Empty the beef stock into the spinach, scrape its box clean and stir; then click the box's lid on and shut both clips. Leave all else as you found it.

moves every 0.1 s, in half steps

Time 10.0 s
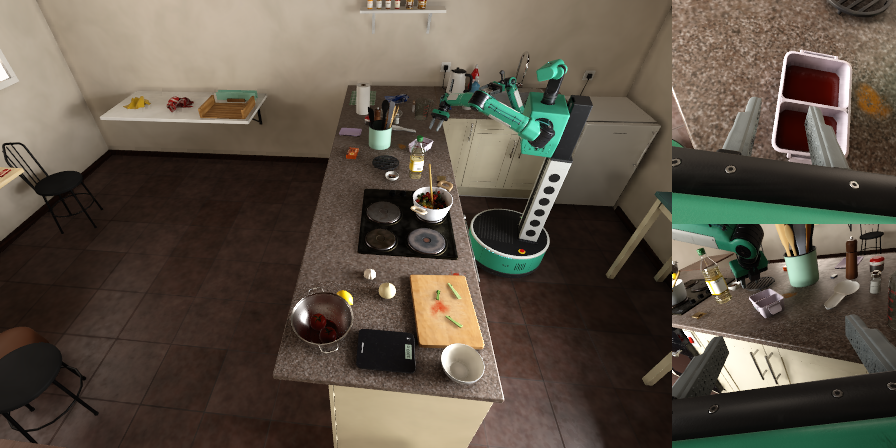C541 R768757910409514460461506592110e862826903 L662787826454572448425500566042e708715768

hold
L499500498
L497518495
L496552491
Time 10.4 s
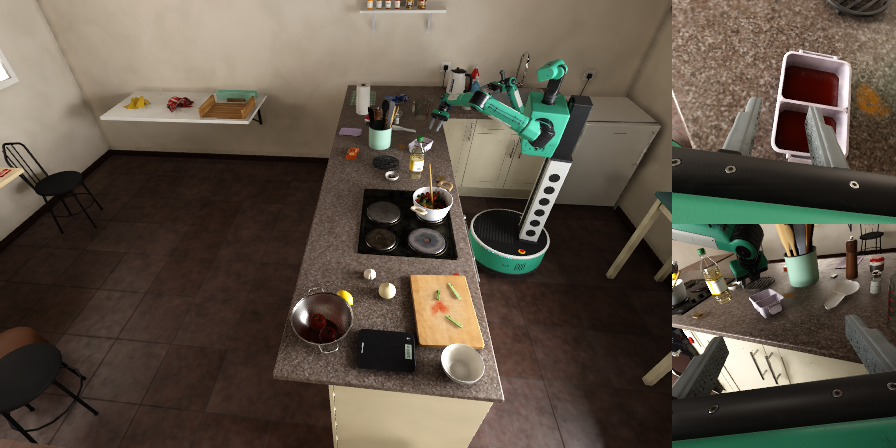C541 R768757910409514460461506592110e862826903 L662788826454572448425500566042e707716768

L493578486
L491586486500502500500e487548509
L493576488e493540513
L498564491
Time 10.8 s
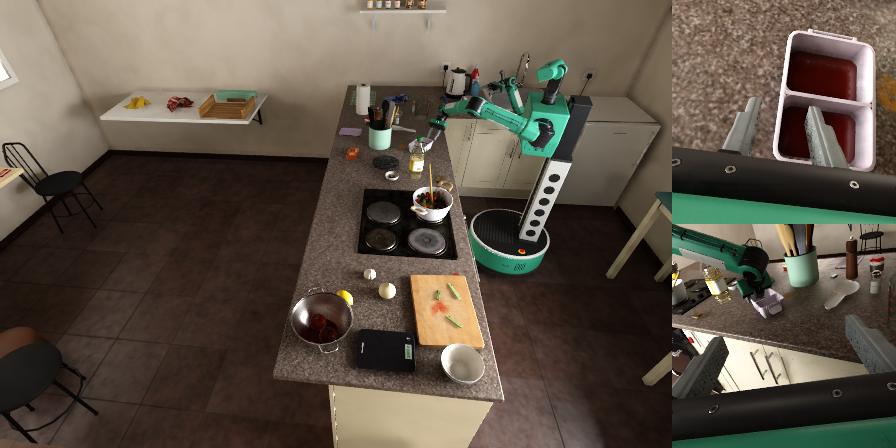C541 R768757910409514460461506592110e862826903 L660805823454572448425500567042e705725770

L499554496
L501548496e487552501
L502534500500500500472e489548502
L507516504e497528505
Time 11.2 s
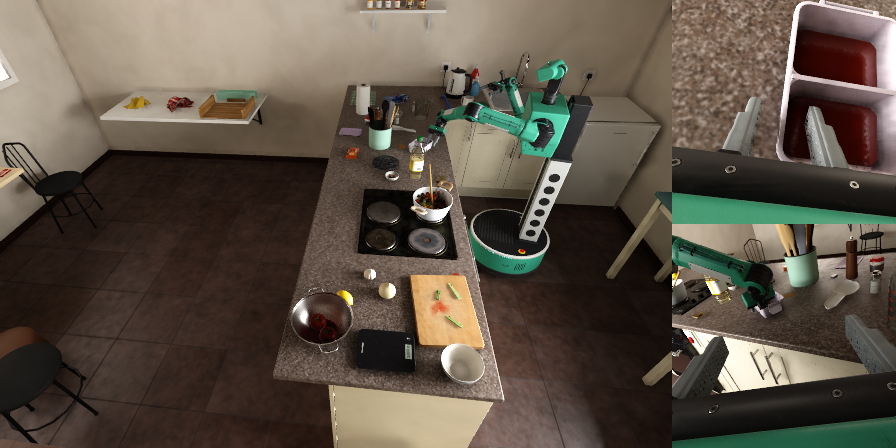C541 R768757910409514460461506592110e862826903 L660815823454572448425500567036e702733770

L509502506
L508498502
hold
L501498496500500500486
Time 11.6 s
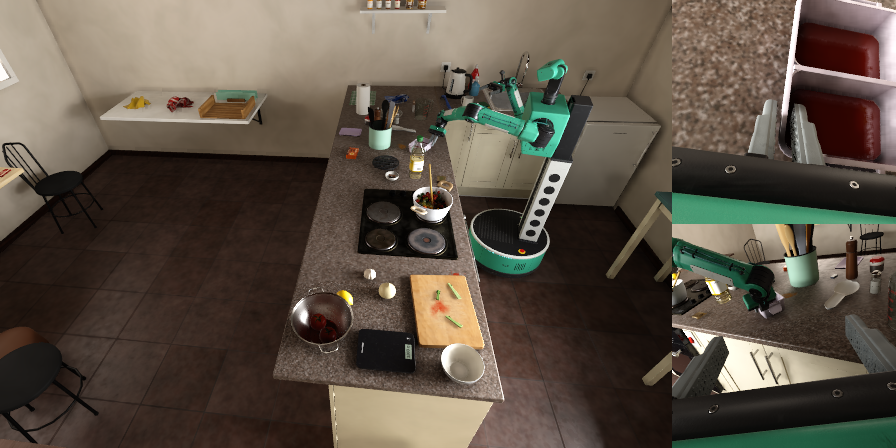C541 R768757910409513460461506592110e862826903 L661815824454572448425500567014e703734771

hold
hold
L503504495499500498500
hold
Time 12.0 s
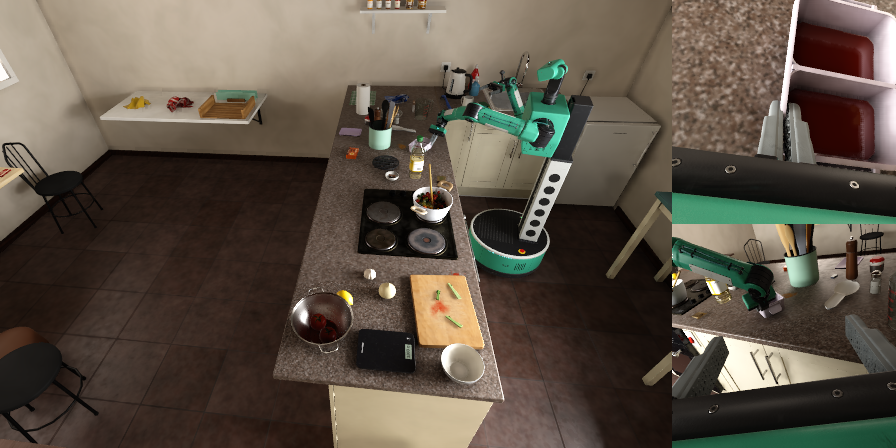C541 R768757910409514460461506592110e862826903 L661815825452572450426498567003e703733770

hold
hold
L501474494
L501444494
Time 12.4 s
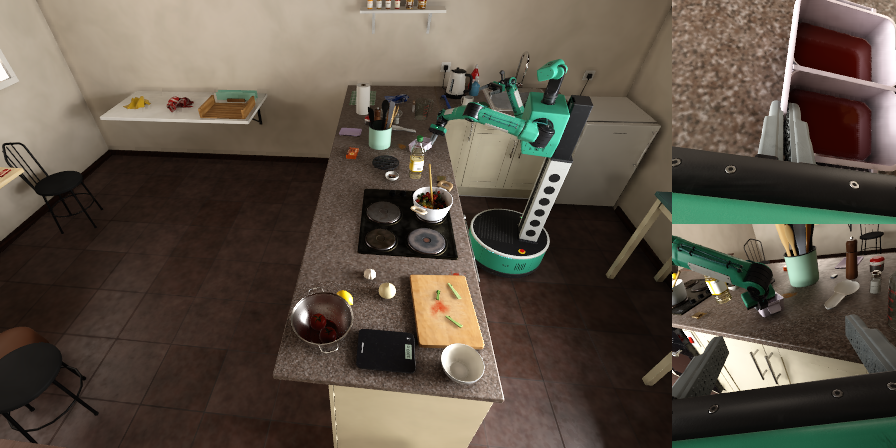C541 R768757910409514460461506592110e862826903 L661812824454572449426500567003e703733770

L504420491499504498500
L510414486500512502500e505438472
L518416478500524502500
L521426472500532502500
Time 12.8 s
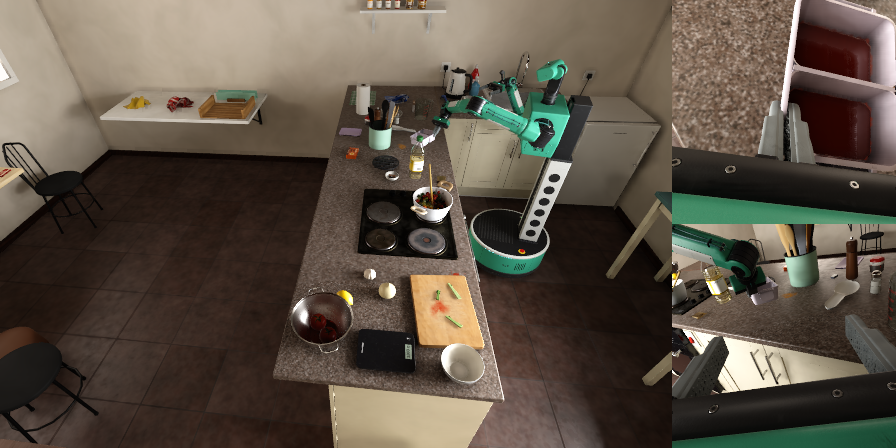C541 R768757910409513460461506592110e862826903 L663796822448573455435501576003e703720763

L524438467500536502500
L523446464500536502500
L524448467501536502500e506446433
L524446467501536502500e509446430
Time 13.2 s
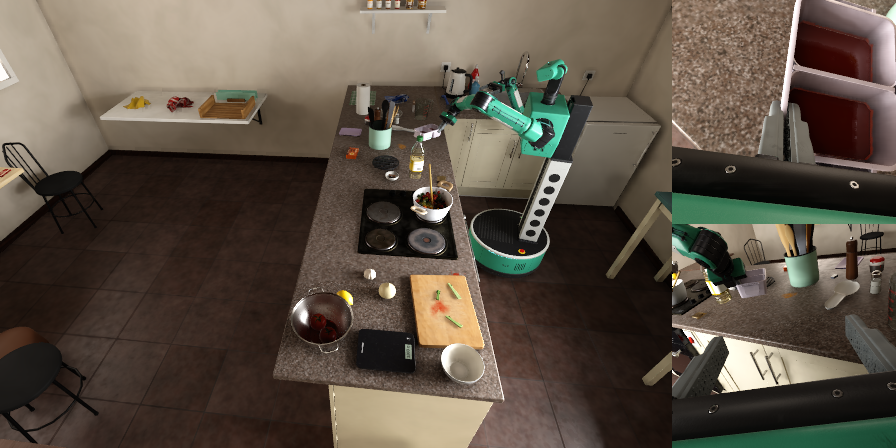C541 R768757910409514460461506592110e862826903 L668785815437572471457500590003e703708748

L526444467500536502500e511452429
L526442467500538502500e512458423
L526442467500536500500e513462421
L527438465501536502500e516466415
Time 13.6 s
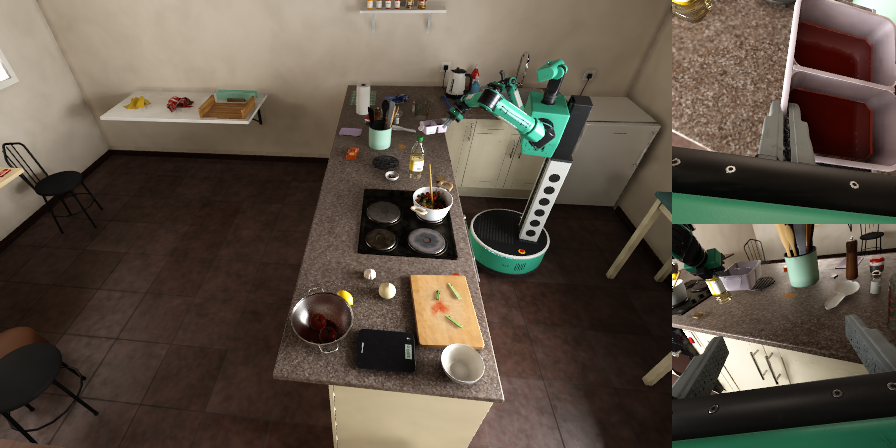C541 R768757910409513460461506592110e862826903 L673774809432572488483500599003e705698731

L529440466501536502500e519470414
L528440468500538502500e521478413
L528438468500538500500e522482409
L528438468502536500500e524490407
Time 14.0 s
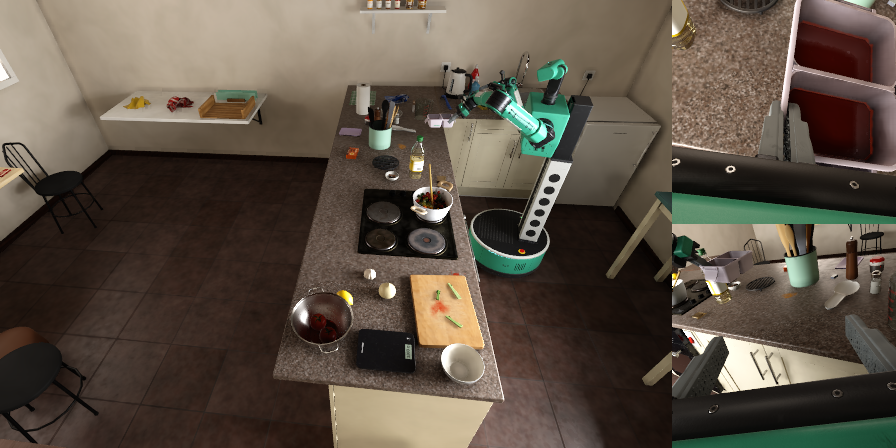C541 R768757910409513460461506592110e862826903 L679762802432573508511500599003e710693712

L529438466501536502500e526496408
L529438466501536502500e528502408
L528438468502536500500e528508408
L530438468502536500500e530516410
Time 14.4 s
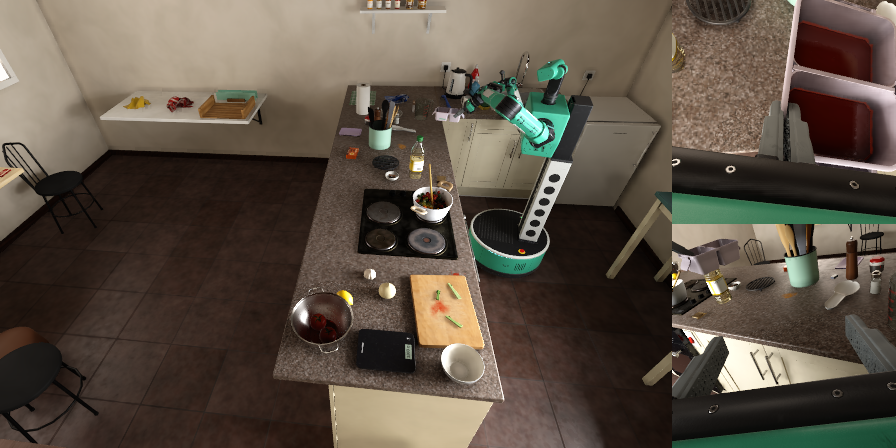C541 R768757910409513460461506592110e862826903 L685749796436573526538500593003e716693692

L531438466501536502500e529522412
L528442468501536502500e529524421
L519462480502522500500
L508484492
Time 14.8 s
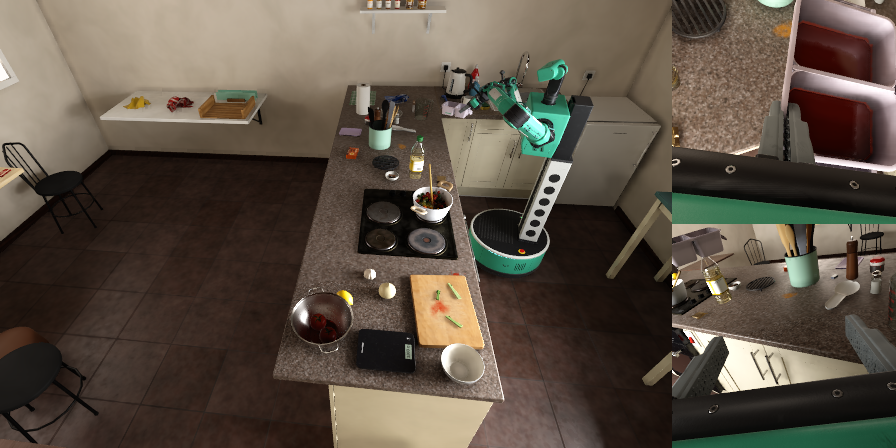C541 R768757909409514460461506592110e862826903 L690740791442572538556501583003e721697677

L500496500502500500500
hold
hold
L503496497504500501500
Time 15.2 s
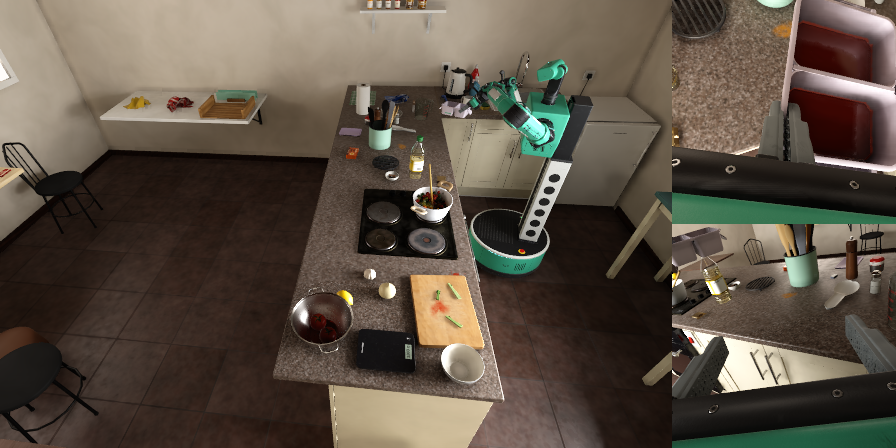C541 R768757910409514460461506592110e862826903 L689740791442572538555501583003e721697677

B499503500
B498508500
L503496495 B497515501
B496521502
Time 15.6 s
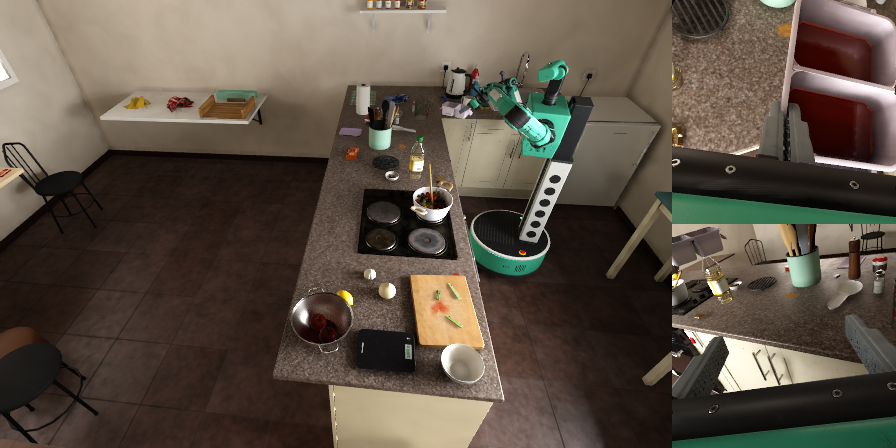C541 R767757907409513460461506592110e861826900 L689740789442572538555500583003e721697673

B495528502
B494534502
B492539503
B491544504
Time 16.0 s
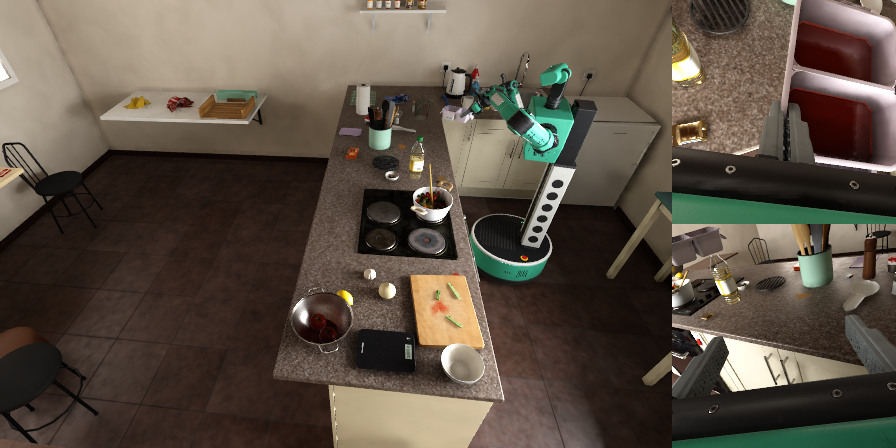C541 R763757891410514459460506591110e858826887 L686740771442572538555500584003e720698659

B490549504
B489554504
B488559504
B488562504
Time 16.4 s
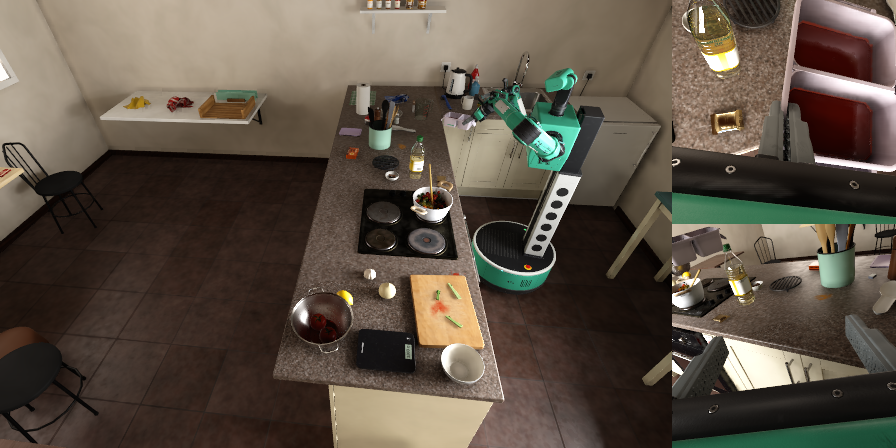C541 R759757866410514458459506591110e853826865 L683740746441572537554500584003e718698635

B487566505
B486568505
B486572505
B486573505
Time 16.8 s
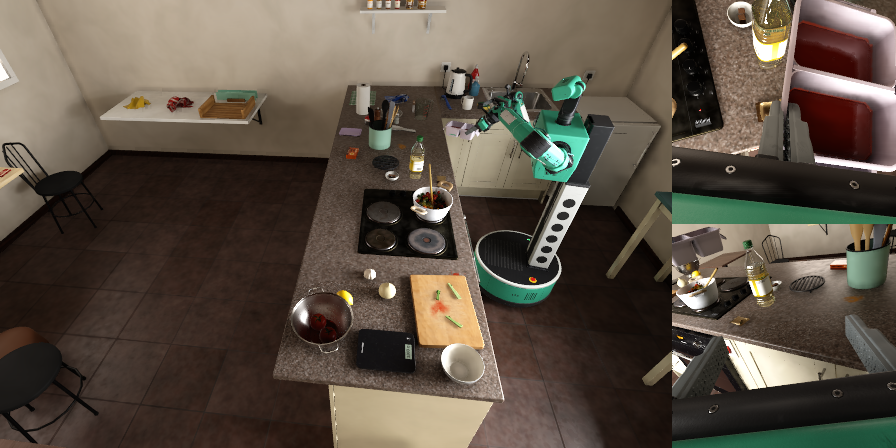C541 R753757836411513457458506590110e848826837 L679740715441572536553500585003e715697605

B485574506
L500498498 B485574506
B485576506
B485575505
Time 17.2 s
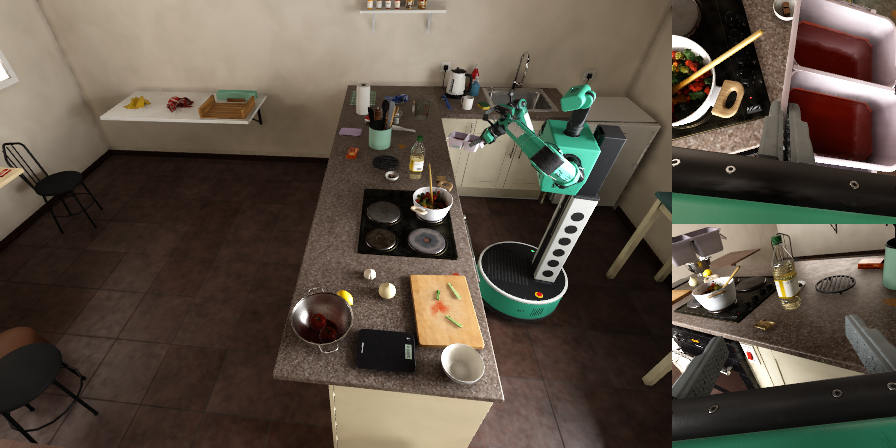C541 R747757803411514456456506590110e842826806 L675740681440572535551500586003e713697572

B485574505
B485573506
B486570506
B486569505
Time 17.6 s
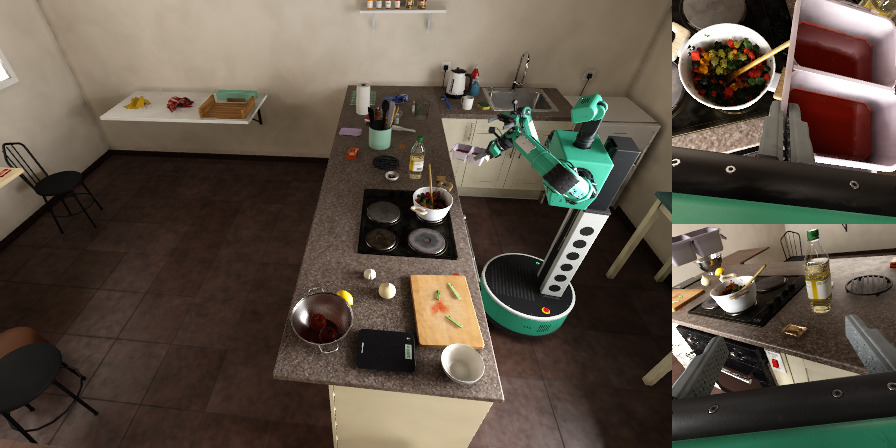C541 R742757772412514454455506589110e837826775 L672740648440572534550500587003e712697540

B487566504
R502498499 B488561504
B488558505
B489554504
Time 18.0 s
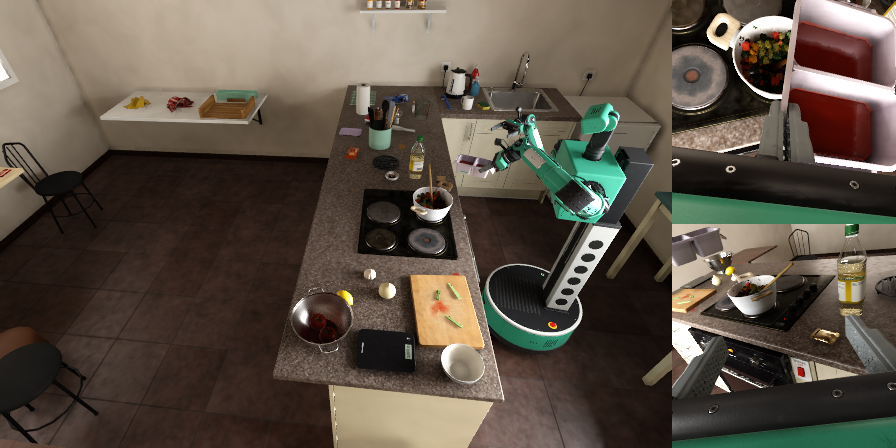C541 R738757745413514453454506588110e833826749 L669740620439572534549500587003e711697512

B490550504
B492544503
B492538503
B493533502
